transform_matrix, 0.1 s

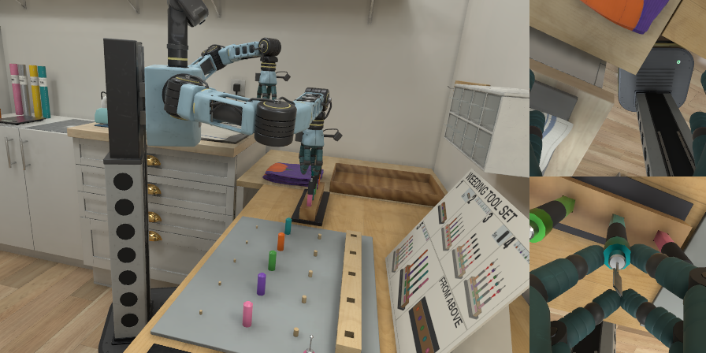R 456 -179 148, 0 0 -100, -10 -100 0, 14, tips 18 -15 130, 19 15 131, -19 8 128, -19 -5 127. L 393 225 299, 0 0 -100, 0 -100 0, 112, tips 19 66 131, 19 -66 131, -19 -66 131, -19 66 131. Base. Camera 66 -1250 466, 22 93 -29, 98 -21 6
right matrix: 0.995 -0.100 -0.001 0.456 -0.100 -0.995 -0.002 -0.179 -0.001 0.002 -1.000 0.148; gripper: 0.014; thumb: 0.018 -0.015 0.130; index: 0.019 0.015 0.131; middle: -0.019 0.008 0.128; ring: -0.019 -0.005 0.127
left matrix: 1.000 0.000 -0.002 0.393 0.000 -1.000 -0.001 0.225 -0.002 0.001 -1.000 0.299; gripper: 0.112; thumb: 0.019 0.066 0.131; index: 0.019 -0.066 0.131; middle: -0.019 -0.066 0.131; ring: -0.019 0.066 0.131
base: 0.000 0.000 0.000

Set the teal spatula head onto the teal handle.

right matrix: 0.987 -0.160 -0.002 0.457 -0.160 -0.987 -0.003 -0.178 -0.002 0.003 -1.000 0.148; gripper: 0.013; thumb: 0.018 -0.016 0.130; index: 0.019 0.016 0.131; middle: -0.019 0.009 0.128; ring: -0.019 -0.006 0.127
left matrix: 1.000 0.000 -0.002 0.393 0.000 -1.000 0.001 0.224 -0.002 -0.001 -1.000 0.299
